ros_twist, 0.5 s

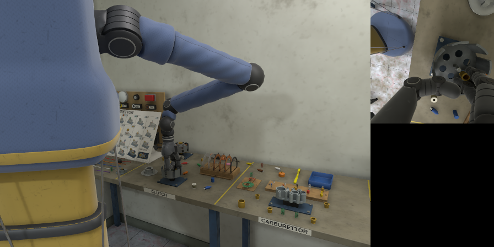R 451 -371 70, -2 -2 -100, 90 -43 -1, 22, tips 0 32 125, 15 89 177, -15 64 178. Base. Camera -858 -369 632, 97 -7 -22, -8 -100 -4

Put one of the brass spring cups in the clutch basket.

twist: {linear: {x: 0.005, y: 0.003, z: -0.005}, angular: {x: 0.00, y: 0.00, z: 0.00}}
gripper: {position: 0.022}
thumb: {thumb_x: 0.000, thumb_y: 0.000, thumb_z: 0.000}
index: {index_x: 0.000, index_y: 0.000, index_z: 0.000}
middle: {middle_x: 0.000, middle_y: 0.000, middle_z: 0.000}
cmd_vel: {linear: {x: 0.000, y: 0.000}, angular: {z: 0.000}}
